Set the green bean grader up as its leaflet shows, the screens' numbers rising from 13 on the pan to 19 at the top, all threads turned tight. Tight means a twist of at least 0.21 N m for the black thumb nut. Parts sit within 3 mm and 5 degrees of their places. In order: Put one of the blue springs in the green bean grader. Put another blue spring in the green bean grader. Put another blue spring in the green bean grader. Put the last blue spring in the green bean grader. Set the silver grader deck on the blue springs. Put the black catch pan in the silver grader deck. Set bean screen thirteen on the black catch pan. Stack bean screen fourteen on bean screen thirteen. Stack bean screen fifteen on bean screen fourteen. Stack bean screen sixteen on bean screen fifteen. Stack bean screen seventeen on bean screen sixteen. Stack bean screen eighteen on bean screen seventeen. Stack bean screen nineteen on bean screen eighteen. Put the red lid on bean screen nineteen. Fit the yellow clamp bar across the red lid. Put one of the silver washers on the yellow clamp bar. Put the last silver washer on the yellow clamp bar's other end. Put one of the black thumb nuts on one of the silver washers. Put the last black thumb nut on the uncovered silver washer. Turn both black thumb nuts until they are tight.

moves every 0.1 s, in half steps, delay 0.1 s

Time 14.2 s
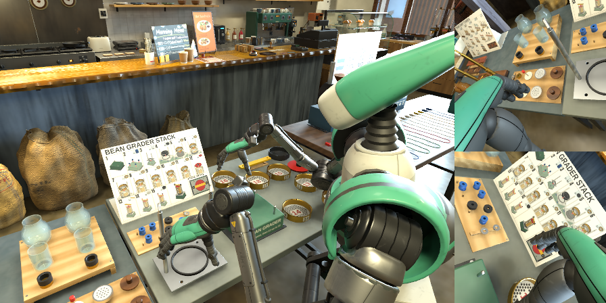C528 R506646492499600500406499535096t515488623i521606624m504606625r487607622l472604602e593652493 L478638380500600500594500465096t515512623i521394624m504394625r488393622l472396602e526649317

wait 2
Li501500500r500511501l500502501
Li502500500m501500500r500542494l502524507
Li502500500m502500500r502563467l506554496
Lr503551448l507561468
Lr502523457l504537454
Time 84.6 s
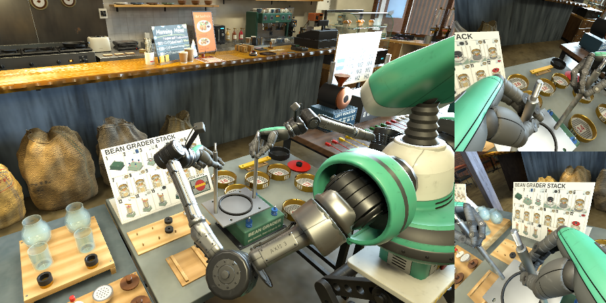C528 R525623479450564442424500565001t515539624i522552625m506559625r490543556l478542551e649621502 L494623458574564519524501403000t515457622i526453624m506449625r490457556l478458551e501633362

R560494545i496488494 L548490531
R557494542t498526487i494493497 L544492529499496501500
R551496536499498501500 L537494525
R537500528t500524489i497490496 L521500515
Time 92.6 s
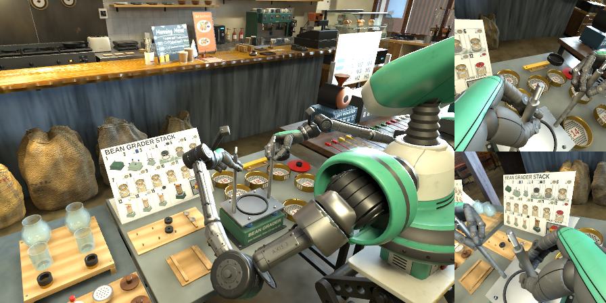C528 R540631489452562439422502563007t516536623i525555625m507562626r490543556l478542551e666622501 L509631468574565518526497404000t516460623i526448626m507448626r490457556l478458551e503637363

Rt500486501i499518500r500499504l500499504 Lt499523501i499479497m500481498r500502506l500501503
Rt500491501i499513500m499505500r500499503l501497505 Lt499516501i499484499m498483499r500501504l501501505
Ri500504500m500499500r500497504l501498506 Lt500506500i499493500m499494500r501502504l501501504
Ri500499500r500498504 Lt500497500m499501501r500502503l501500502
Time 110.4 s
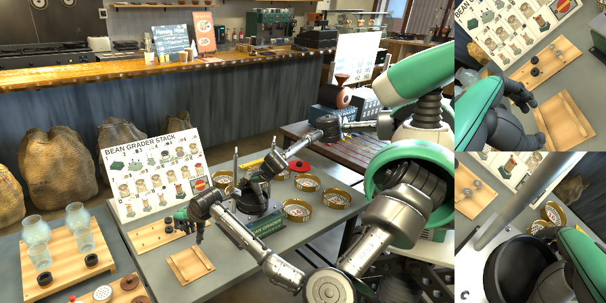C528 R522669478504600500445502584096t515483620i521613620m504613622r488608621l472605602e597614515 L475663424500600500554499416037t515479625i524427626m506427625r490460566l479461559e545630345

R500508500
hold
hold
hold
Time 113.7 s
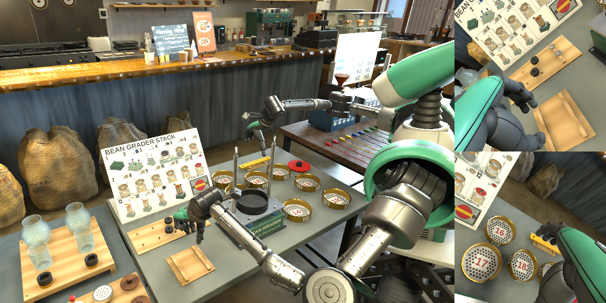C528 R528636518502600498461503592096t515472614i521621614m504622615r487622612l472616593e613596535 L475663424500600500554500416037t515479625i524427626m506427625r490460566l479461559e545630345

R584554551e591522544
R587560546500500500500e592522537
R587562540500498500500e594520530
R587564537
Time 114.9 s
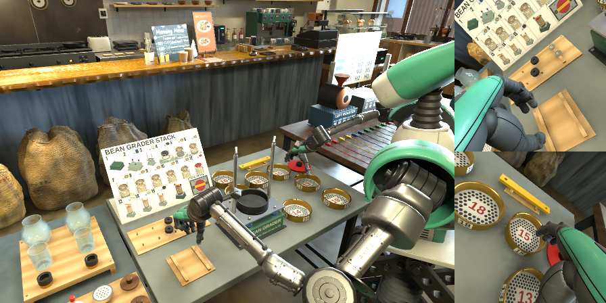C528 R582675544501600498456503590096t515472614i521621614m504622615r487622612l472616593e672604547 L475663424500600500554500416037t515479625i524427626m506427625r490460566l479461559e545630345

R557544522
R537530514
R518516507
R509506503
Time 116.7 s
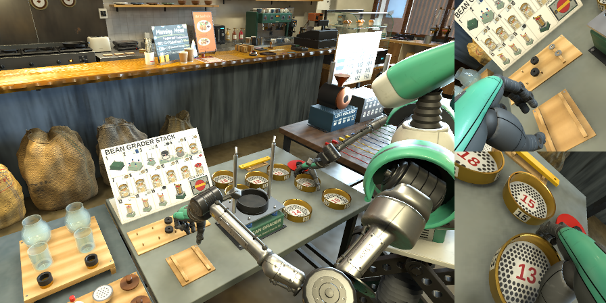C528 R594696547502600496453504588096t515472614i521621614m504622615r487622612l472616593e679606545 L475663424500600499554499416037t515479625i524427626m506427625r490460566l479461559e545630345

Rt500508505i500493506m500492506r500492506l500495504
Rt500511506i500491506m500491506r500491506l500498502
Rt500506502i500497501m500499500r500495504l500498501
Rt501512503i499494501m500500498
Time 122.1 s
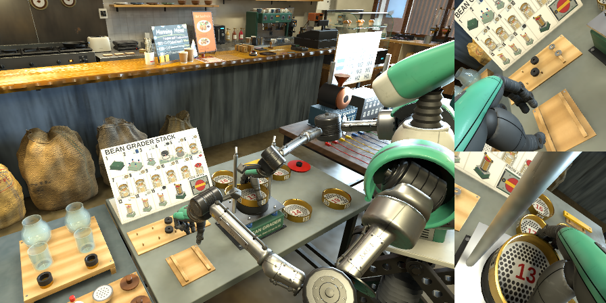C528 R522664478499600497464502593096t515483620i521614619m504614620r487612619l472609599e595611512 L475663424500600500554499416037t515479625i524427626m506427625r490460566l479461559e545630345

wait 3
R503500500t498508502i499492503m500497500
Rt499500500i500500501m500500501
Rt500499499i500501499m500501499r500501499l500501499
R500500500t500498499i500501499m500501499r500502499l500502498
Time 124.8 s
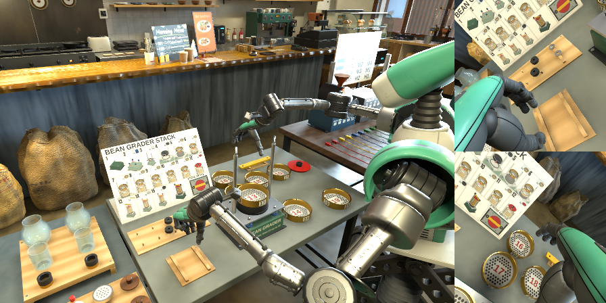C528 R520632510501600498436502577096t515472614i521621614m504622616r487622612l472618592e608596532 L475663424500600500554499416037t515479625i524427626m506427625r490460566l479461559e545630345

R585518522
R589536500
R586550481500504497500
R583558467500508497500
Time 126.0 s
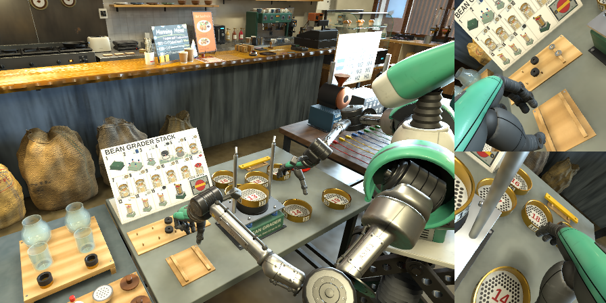C528 R564670498501600497451503587096t515472614i521621614m504622616r487622612l472618592e632613543 L475663424500600500554500416037t515479625i524427626m506427625r490460566l479461559e545630345

R531580488500514500500
R520556494500510500500e501522490
R510532498500508500500
R503514500
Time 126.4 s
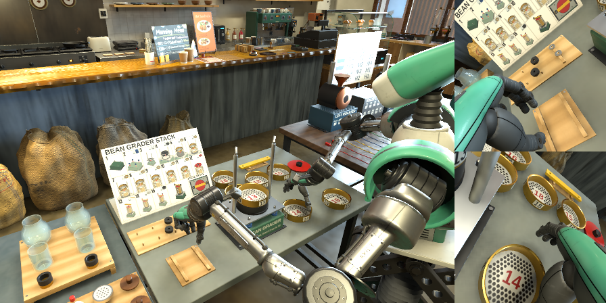C528 R570685496501600497460503591096t515472614i521621614m504622616r487622612l472618592e633622540 L475663424500600500554500416037t515479625i524427626m506427625r490460566l479461559e545630345

R503506500
hold
hold
R500500500
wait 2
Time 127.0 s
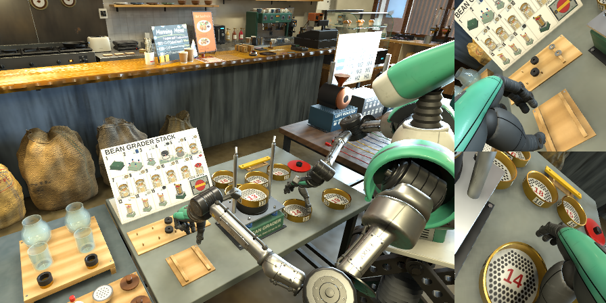C528 R570686496501600497461503592096t515472614i521621614m504622616r487622612l472618592e633622539 L475663424500600500554499416037t515479625i524427626m506427625r490460566l479461559e545630345

hold
R500520497
R500540494499500499500
R500546494
R500540497
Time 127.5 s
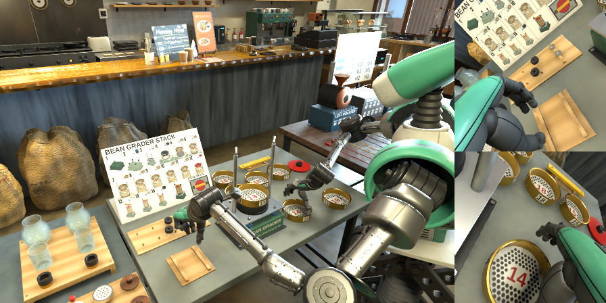C528 R570690496501600497461504592096t515472614i521621614m504622616r487622612l472618592e633624539 L475663424500600500554499416037t515479625i524427626m506427625r490460566l479461559e545630345

R501524499
R501508499
hold
Rt500503502i500498502m500497502r500497502l500497503
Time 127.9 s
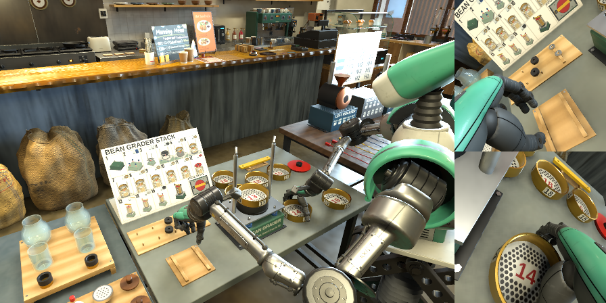C528 R570696495502600496461504592096t515472614i521621614m504622616r487622612l472618592e633626537 L475663424500600500554499416037t515479625i524427626m506427625r490460566l479461559e545630345

Rt500508505i500492506m500491506r500492506l500492507
Rt500510506i500494504m500496503r500494504l500495504
Rt500506503i500497501m500499500r500495503l500497503
R500500500t500512504i500494502m500499499
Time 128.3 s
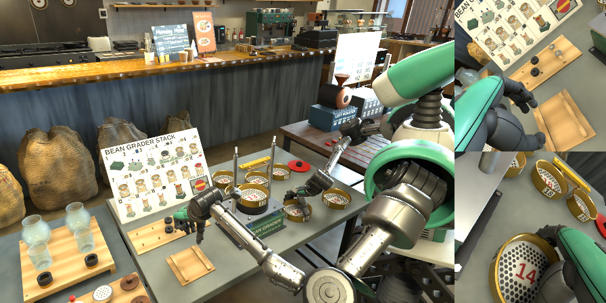C528 R570696495501600496461504592096t515478618i521617618m504616620r487616616l472611598e633626537 L475663424500600500554499416037t515479625i524427626m506427625r490460566l479461559e545630345

Rt501521506i500489503m500495500
Rt501520505i500488504
Rt501520505i499486505m500493502r500497502l500498501
Ri499486505
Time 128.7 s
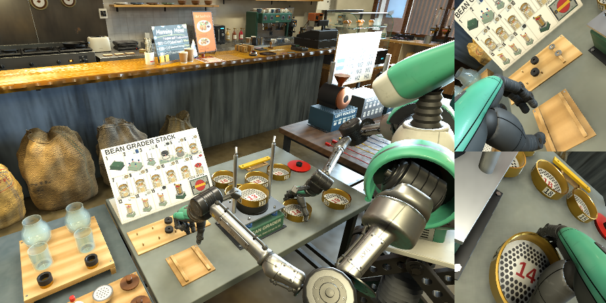C528 R570696495501600496461504592096t515484620i521615618m504615619r487614617l472611597e633626537 L475663424500600500554499416037t515479625i524427626m506427625r490460566l479461559e545630345

Rt500518504
hold
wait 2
R500480500
R499456501e496480510
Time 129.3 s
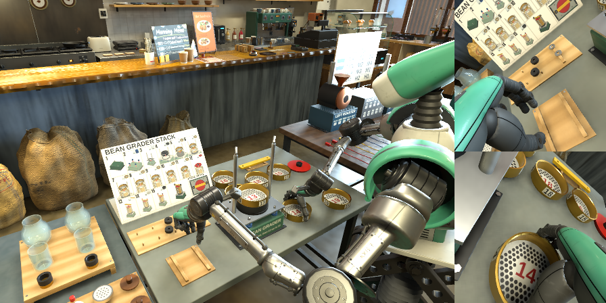C528 R570696495501600497461504592096t516484620i521615618m504614619r487612619l472609599e633626537 L475663424500600500554499416037t515479625i524427626m506427625r490460566l479461559e545630345

R490426510500494500500t499517504i499486505e497464517
R483408517501490499500e502454521
R473396524500484500500e507448521
R468396527500482500500e507444521
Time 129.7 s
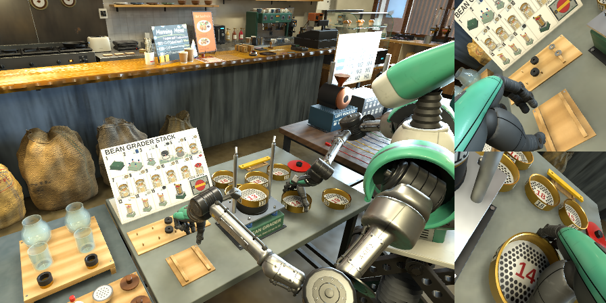C528 R568682497502600497458504590096t515484620i521614618m504614619r487612619l472609599e633620540 L475663424500600500554499416037t515479625i524427626m506427625r490460566l479461559e545630345

R462398533500480500500e509446520
R455400534500478500500e506448517
R448402536500478500500e502450513
R444406537500480500500
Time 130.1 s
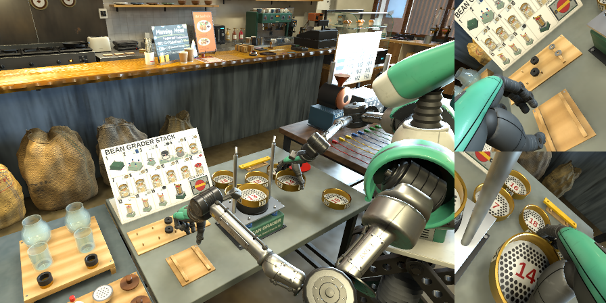C528 R561661503502600497445504583096t515484620i521614618m504614619r487612619l472609599e634609544 L475663424500600500554499416037t515479625i524427626m506427625r490460566l479461559e545630345

R437412536500484500500
R428420533499486501500
R417430531500490503500t499516504i499485505m501494502
R407444524e442472477
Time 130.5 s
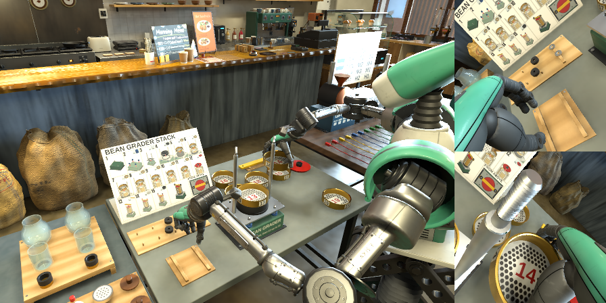C528 R548643511503600497435504576096t515484620i521614618m504614619r487612619l472609599e631601545 L475663424500600499554500416037t515479625i524427626m506427625r490460566l479461559e545630345

R401460510501504501500
R400474494501510501500
R408488471501514501500
R423498450501518501500
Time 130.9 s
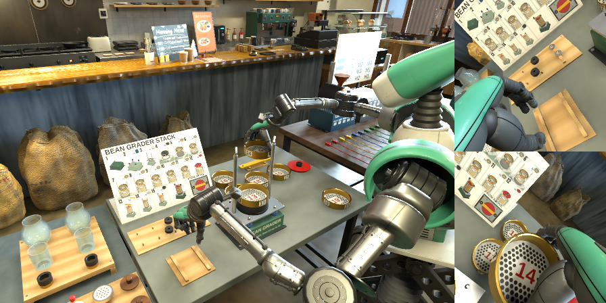C528 R528634513503600497436504576096t515483620i521614619m504614620r487612619l472609599e617597538 L475663424500600499554499416037t515479625i524427626m506427625r490460566l479461559e545630345

R444508431501518501500
R465520418501518501500e440502438
R489536408501516501500e456510448
R507548407501512501500e467520457
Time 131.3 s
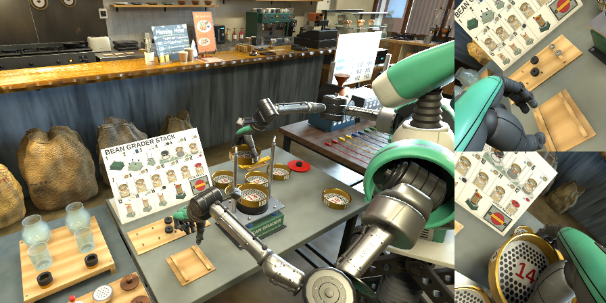C528 R515636500503600497445504584096t515483620i521614619m504614620r487612619l472609599e601596524 L475663424500600499554499416037t515479625i524427626m506427625r490460566l479461559e545630345

R525558415e480530469
R532558428500502500500e490532479
R528546449t500515504i499485505e496526487
R519530469
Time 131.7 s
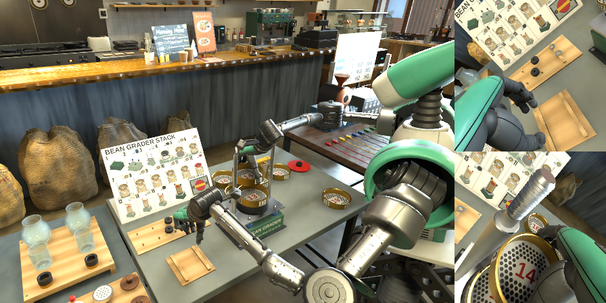C528 R519647483502600497450503587096t515483620i521614619m504614620r487612619l472609599e596602517 L475663424500600500554499416037t515479625i524427626m506427625r490460566l479461559e545630345

R513516484
R506506494
hold
hold
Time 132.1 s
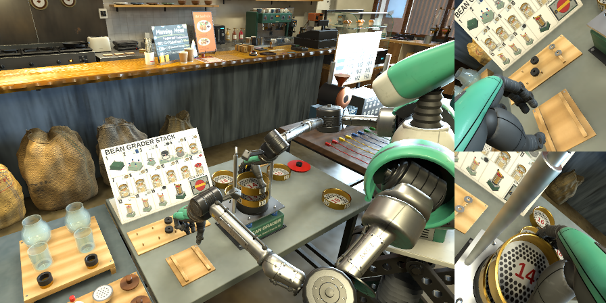C528 R521652479502600497450503587096t515483620i521613619m504614620r487612619l472609599e596604516 L475663424500600500554499416037t515479625i524427626m506427625r490460566l479461559e545630345

R501498499
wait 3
R501510499
R503520497
R504522499501500499500t501515504i499485505m500494502
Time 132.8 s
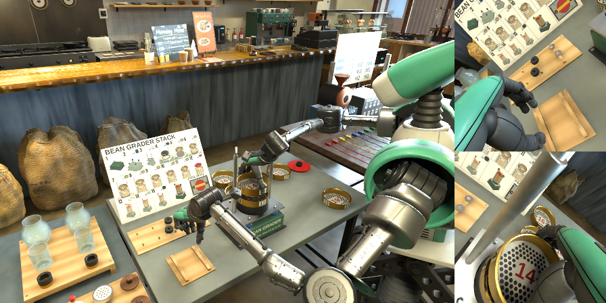C528 R522653478502600497450504587096t515483620i521613619m504613620r487612619l472609599e596605516 L475663424500600500554499416037t515479625i524427626m506427625r490460566l479461559e545630345

R503516500
R501514499
R501512499
R500508500
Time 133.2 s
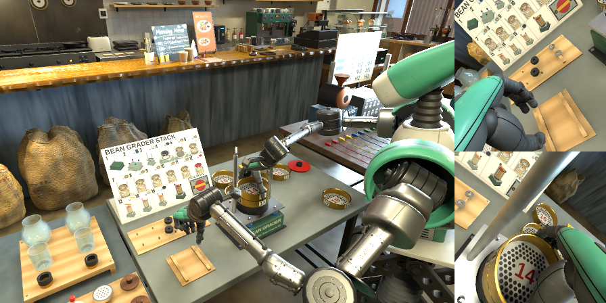C528 R522657478503600498450503587096t516483620i521613619m504613621r487612619l472609599e596607516 L475663424500600500554499416037t515479625i524427626m506427625r490460566l479461559e545630345

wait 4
R500502500t498508502i499492503m500497500
Rt500501500i500500501m500500501
Rt500499499i500501499m500501499r500501499l500501499
R501502501t500498499i500500499m500501499r500502499l500502499
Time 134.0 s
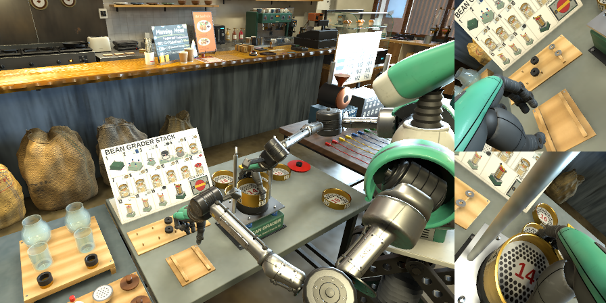C528 R522658478502600498450503587096t516483620i521615618m504614620r487612619l472609599e596607515 L475663424500600500554499416037t515479625i524427626m506427625r490460566l479461559e545630345

Rt498498499i500500499m500502498r500503498l500503498
Rt500497499i500502499m500503498r500504498l500503498
Rt500492495i500507495m500506496r500509494l500507494
Rt500492494i500507495l500507494
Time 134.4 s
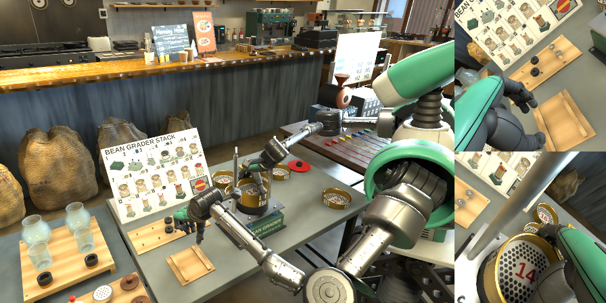C528 R522658478503600498450503587096t515479618i521616617m504616619r487615617l472612597e596608516 L475663424500600500554499416037t515479625i524427626m506427625r490460566l479461559e545630345

Rt500495496i500505497
Rt499499499i500500501
R500490500m500501500
R500472500
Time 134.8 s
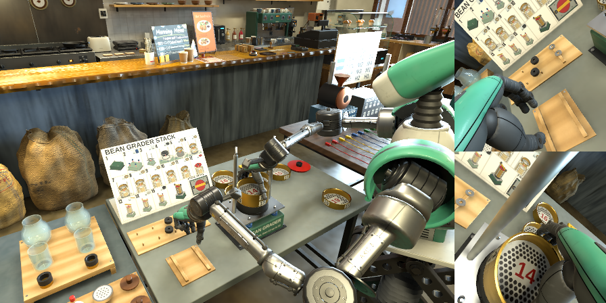C528 R522658478503600498450503587096t516472613i521623613m504621615r487622612l471619591e596608516 L475663424500600500554499416037t515479625i524427626m506427625r490460566l479461559e545630345

R497456503
R492450511e497472506
R482446530500498500500e500466511
R471442553500496500500
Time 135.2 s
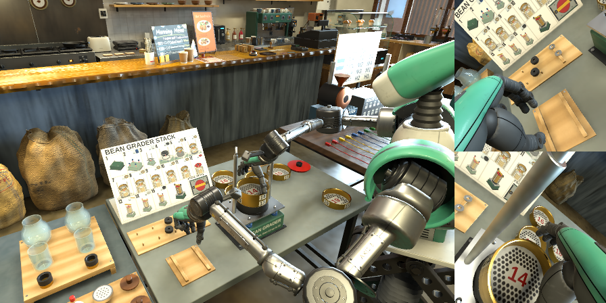C528 R521651479503600498450503587096t515472614i521621614m504622616r487622612l471619591e596604516 L475663424500600500554499416037t515479625i524427626m506427625r490460566l479461559e545630345

R467440574499496501500
R470448588499494501500
R484460596500494500500
R501478599500492500500
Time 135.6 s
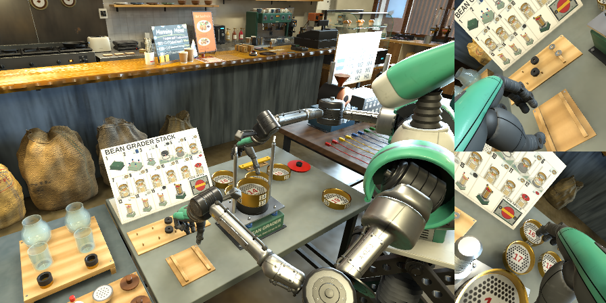C528 R515639493503600497447504585096t515472614i521621614m504622616r487622612l471619591e598598521 L475663424500600500554500416037t515479625i524427626m506427625r490460566l479461559e545630345

R519496600501492501500e554496556
R535514599501494501500e564502560
R548528594500496503500e573510560
R556540588499496501500
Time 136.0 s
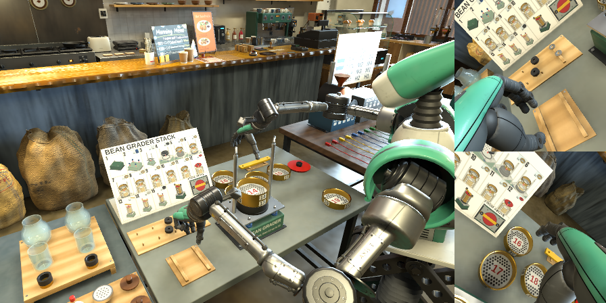C528 R518637514503600498443503582096t515472614i521621614m504622616r487622612l471619591e608597531 L475663424500600500554500416037t515479625i524427626m506427625r490460566l479461559e545630345

R560546584
R560550579
R560556576500502500500
R560560573500504500500e571516527
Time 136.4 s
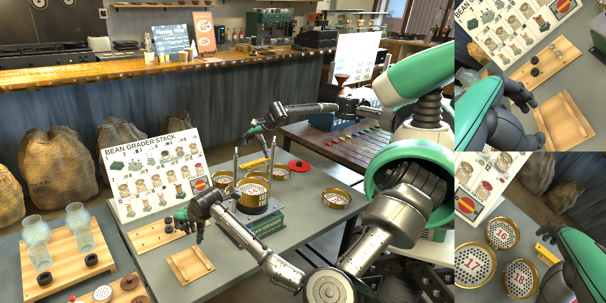C528 R530647531502600497441503581096t515472614i521621614m504622616r487622612l471619591e625601542 L475663424500600500554500416037t515479625i524427626m506427625r490460566l479461559e545630345

R560562570500504500500e568512522
R560564570500506500500e565514516
R560566570500508500500e561516512
R560568567500508500500e558512509
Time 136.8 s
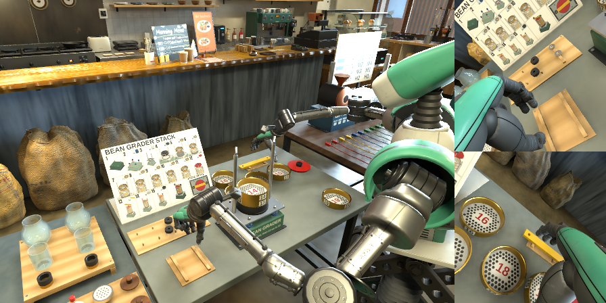C528 R542660546502600497444503582096t515472614i521621614m504622616r487622612l471619591e639605547 L475663424500600500554500416037t515479625i524427626m506427625r490460566l479461559e545630345

R559566566500508500500
R559566566500510500500
R557566564500510500500
R556562563501508501500
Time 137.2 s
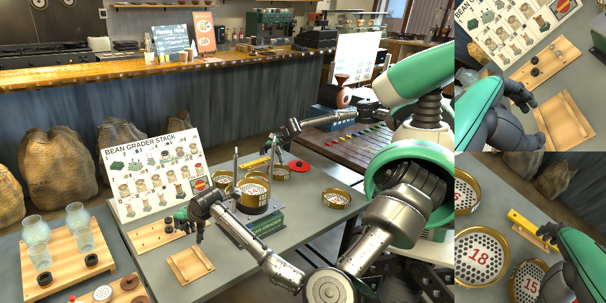C528 R554674560502600496449504586096t515472614i521621614m504622616r487622612l471619591e650608548 L475663424500600500554500416037t515479625i524427626m506427625r490460566l479461559e545630345

R546552550500506500500
R533536535500506500500
R519520521
R509508511
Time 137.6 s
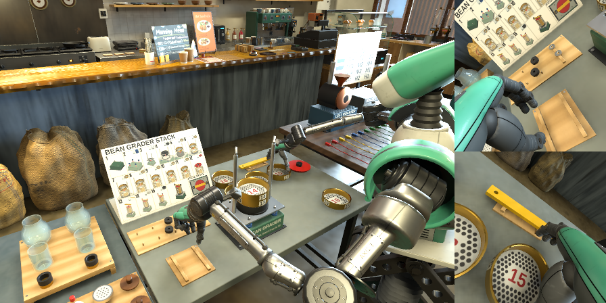C528 R564685571502600496453504588096t515472614i521621614m504622616r487622612l471619591e657610548 L475663424500600500554499416037t515479625i524427626m506427625r490460566l479461559e545630345

R504504504
hold
hold
hold
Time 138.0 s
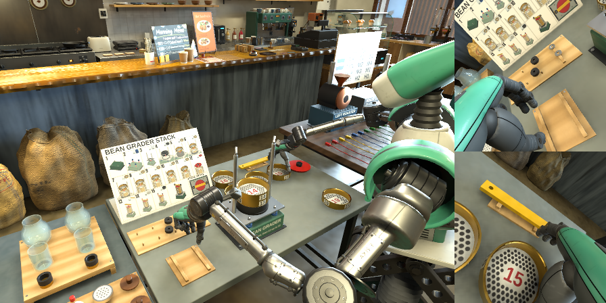C528 R565687573501600496453504588096t515472614i521621614m504622616r487622612l471619591e658610548 L475663424500600500554499416037t515479625i524427626m506427625r490460566l479461559e545630345

R499518496
R497536492501500499500
R499544493
R500538497
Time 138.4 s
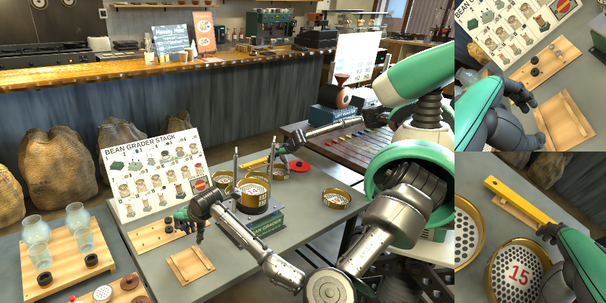C528 R564691572502600497453504588096t515472614i521621614m504622616r487622612l471619591e656612547 L475663424500600500554499416037t515479625i524427626m506427625r490460566l479461559e545630345

R501524499
hold
hold
Rt500503501i500497502m500497502r500497502l500497503
Rt500507504i500491506m500491506r500491506l501492507
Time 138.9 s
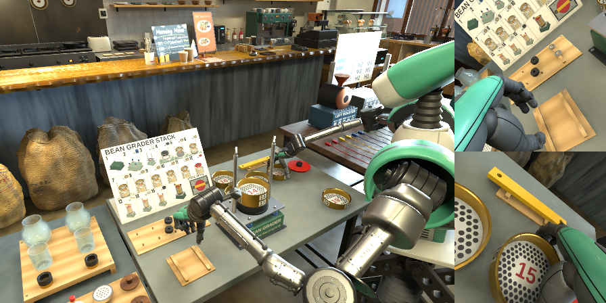C528 R565696571502600497453504588096t515472614i521621614m504622616r487622612l471619591e655614547 L475663424500600500554499416037t515479625i524427626m506427625r490460566l479461559e545630345

Rt500510506i500494504m500496503r500494505l500494505
Rt500506503i500497501m500499500r500495504l500495504
R500500500t501513505i500494502m500499499
Rt501522506i499489503m500495500
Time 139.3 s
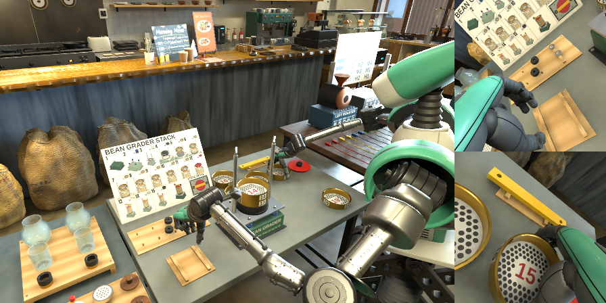C528 R565695571502600497453504588096t515478618i521616618m504617619r487615617l472612597e655614547 L475663424500600500554499416037t515479625i524427626m506427625r490460566l479461559e545630345

Ri499488504r500499500
Rt501519505i499486505m500494502r500498501l500498501
Rt500518504m500494502r500498501
Ri500485505m500493502
